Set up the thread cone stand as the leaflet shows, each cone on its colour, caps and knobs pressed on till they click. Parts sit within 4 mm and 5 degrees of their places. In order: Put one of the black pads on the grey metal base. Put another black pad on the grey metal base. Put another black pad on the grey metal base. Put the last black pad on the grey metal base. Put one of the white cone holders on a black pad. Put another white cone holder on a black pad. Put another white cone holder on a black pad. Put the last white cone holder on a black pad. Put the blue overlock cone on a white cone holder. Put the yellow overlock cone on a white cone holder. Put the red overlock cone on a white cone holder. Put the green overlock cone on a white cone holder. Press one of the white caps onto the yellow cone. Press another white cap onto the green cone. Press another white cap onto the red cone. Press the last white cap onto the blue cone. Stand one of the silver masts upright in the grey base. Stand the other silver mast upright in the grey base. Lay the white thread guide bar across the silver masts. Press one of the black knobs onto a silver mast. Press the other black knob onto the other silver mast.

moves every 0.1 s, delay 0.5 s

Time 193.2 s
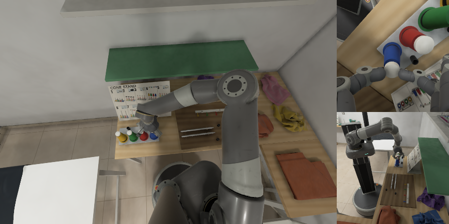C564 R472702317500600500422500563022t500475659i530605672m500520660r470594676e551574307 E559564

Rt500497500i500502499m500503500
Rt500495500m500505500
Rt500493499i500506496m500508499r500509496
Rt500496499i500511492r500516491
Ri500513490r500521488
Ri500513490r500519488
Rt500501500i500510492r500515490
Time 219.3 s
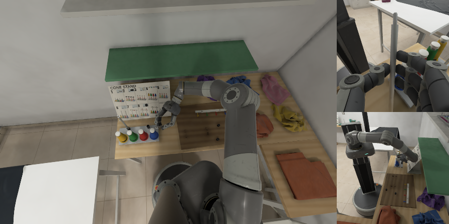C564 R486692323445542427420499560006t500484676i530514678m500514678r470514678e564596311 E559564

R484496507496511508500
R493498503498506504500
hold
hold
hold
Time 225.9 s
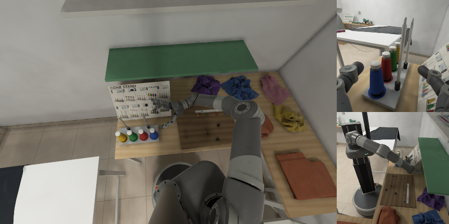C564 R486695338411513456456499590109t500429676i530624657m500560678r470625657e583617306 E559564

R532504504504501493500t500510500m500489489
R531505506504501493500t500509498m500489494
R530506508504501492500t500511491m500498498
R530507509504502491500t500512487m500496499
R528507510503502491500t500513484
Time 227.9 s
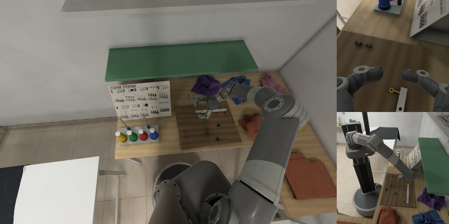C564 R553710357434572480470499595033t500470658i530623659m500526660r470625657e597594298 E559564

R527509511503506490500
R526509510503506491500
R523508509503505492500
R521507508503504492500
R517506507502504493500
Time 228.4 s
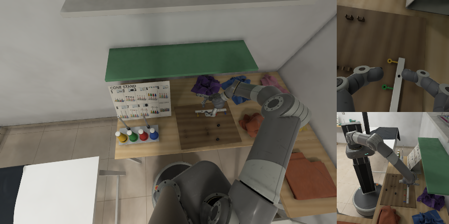C564 R569716363447584489479499598032t500471658i530625657m500526660r470625657e596592298 E559564

R513505505501503495500
R509504503501502497500
R506502501501501498500
hold
hold
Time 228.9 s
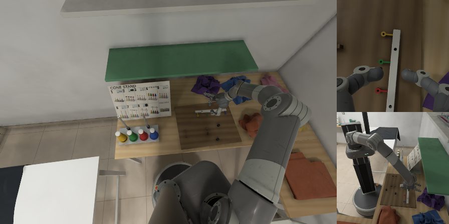C564 R583721369460592499488496599032t500471658i530625657m500526660r470625657e595592298 E559564

hold
R500501500
R500508500
R500516500
R500522500
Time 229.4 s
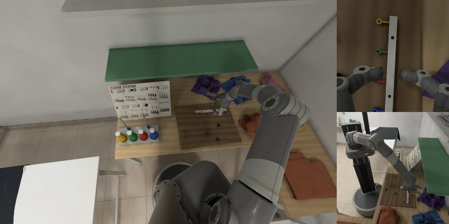C564 R587723371465594501492496600032t500471658i530625657m500526660r470625657e595592298 E559564

R500523500
R500518499
R500510500
R500504500
R500501500500501499500
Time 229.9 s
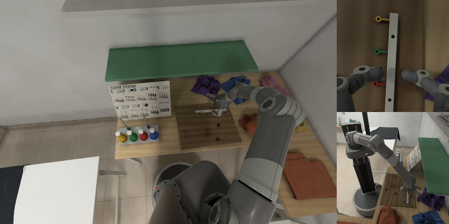C564 R587728371465594501492496600032t500471658i530625657m500526660r470625657e595595299 E559564

Rt500504500m500496500
R500500500500500500500t500512500m500488500
hold
Rt500501499i500499501m500498499r500499501
Rt500502498i500495504m500495497r500495505
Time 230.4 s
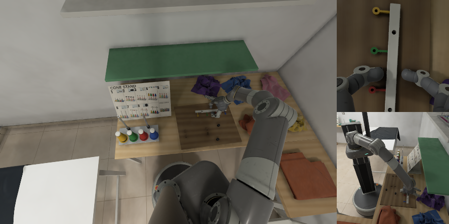C564 R587735371465594501492496600032t500471658i530625657m500526660r470625657e595602300 E559564

Ri500494505m500496497r500493506
Rt500503499i500493505m500495498
Ri500494505
Ri500495504r500497503
Rt500503499r500496503
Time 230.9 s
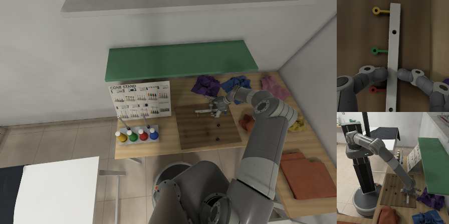C564 R587735371466594501492496600017t500479658i530624657m500518660r470625657e595602300 E559564

Rr500497502
Rr500499500
Rr500499500
hold
R500496500
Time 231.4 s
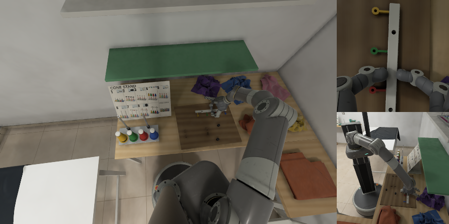C564 R587735371466594501492496600014t500479657i530616664m500516659r470618663e595602300 E559564

R499490499
R492478497t500503499m500496499
R482469494500499500500i500497502m500495499r500498502
R468464490499497499500t500504499i500494504m500494498r500495504
R454464485499496500500t500505498i500493505m500493497r500493504
R447467483499496500500i500493505m500492496r500492505
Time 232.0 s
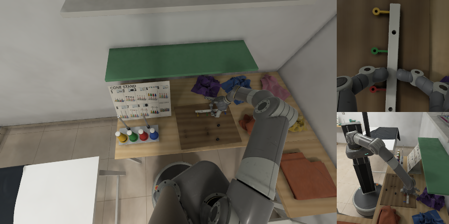C564 R587734371466594501492496600013t500480657i530615665m500516659r470614665e595601300 E559564

R447470481498496499500t500506497i500494503m500491496r500494504
R445471480498496499500t500507497i500497501m500490495
R445472479499496500500i500499501m500489495r500497501
R445472478499496500500t500508496i500498501m500488494r500498501
R447472478499496500500i500496502m500487494r500497501
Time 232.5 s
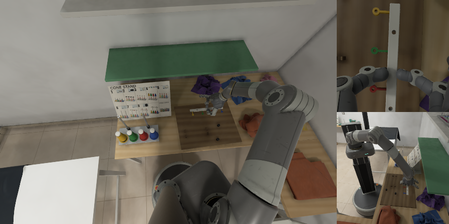C564 R571716365466594500488496599013t500480658i530609669m500516660r470608669e590581298 E559564

R446473478499497500500t500509495i500497502m500487493r500497502
R446473477499497499500i500495502r500495503e467472489
R447473476499497499500i500494503r500495503e466473488
R447473476499497500500i500496502m500488494r500495502e468475486
R447473475499498500500t500508496i500496502e469477484
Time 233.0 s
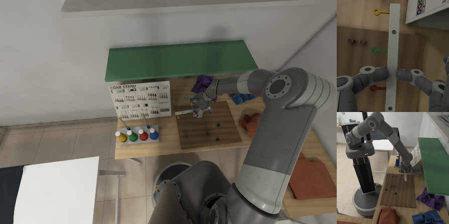C564 R540700354468595496481498598012t500480658i530604672m500516660r470603672e575561295 E559564

R447474476500499499500m500489494r500497501e470479483
R446474478e471481482
R444474479500500500500t500507496m500490495
R444474482500502500500
R443476485500504501500
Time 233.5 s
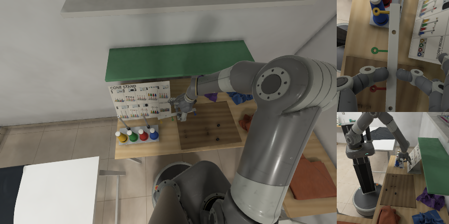C564 R511686340470595494476499597012t500480658i530598675m500516660r470596676e558545288 E559564

R441479488500505502500
R440482491501505502500
R440489493501505502500
R444496494501505503500
R457499495501504503500
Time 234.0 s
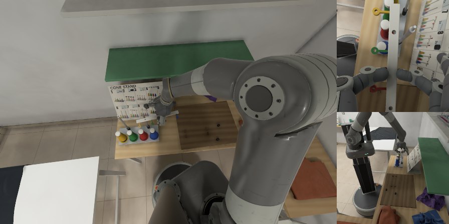C564 R480671329471596495478498597012t500480658i530595676m500516660r470595676e541534277 E559564

R473500498501503502500
R488500499
Rt500505498i500499500m500493497
Rt500503498i500502499m500496498r500502499
R501499500500500501500i500506497r500506497
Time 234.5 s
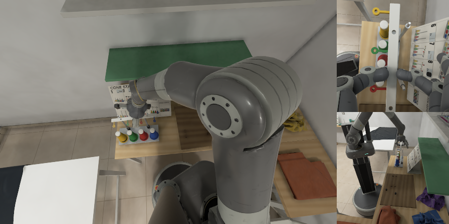C564 R448665324467595499487497599012t500480658i530595676m500516660r470595676e525534273 E559564

Ri500508496r500508496
Ri500508496r500508496
hold
Ri500502499m500495497r500502499
R500501505
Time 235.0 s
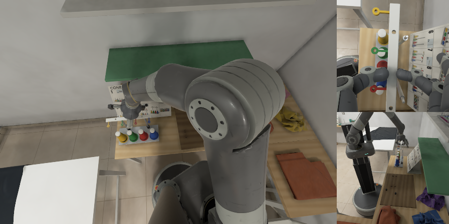C564 R443665324466594500489496599012t500481658i530595676m500516661r470595676e521535273 E559564

R499502513
R499503517500501499500t500504498i500499500r500499501
R500505516i500499501
R499506511i500498501r500498501
R500506505m500494497r500498501
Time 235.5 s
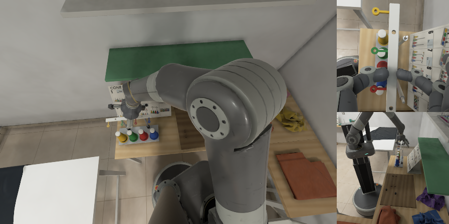C564 R443665324466594500489496599012t500481658i530604672m500516661r470604672e522535273 E559564

R501507500i500498501r500498501
R500507499
R500508499
R500508500
R500506500
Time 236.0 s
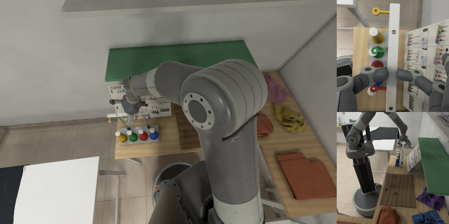C564 R442668331467594500490496599012t500481658i530602673m500516660r470602673e520539278 E559564

hold
hold
Rt500503498m500496498
Rt500501499m500498499
Rt500499500m500501500
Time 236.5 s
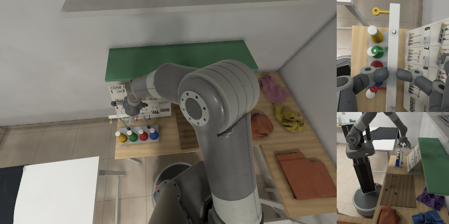C564 R442672331467594500490496599012t500481658i530601673m500516660r470601673e519541280 E559564

Rt500498500m500502500
Rt500496500m500504500
Rt500491500i500509495m500509500r500509495
Rt500493500i500515490r500516490
Ri500516489r500516489
Ri500515489r500515489
Rr500510492
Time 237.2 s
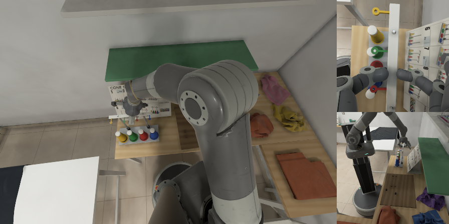C564 R442672331467594501490496599014t500480658i530601673m500517660r470601673e519541280 E559564

Ri500507495
Ri500504497r500503497
R501499499r500502498
R505490500500499500500
R513481501500498499500
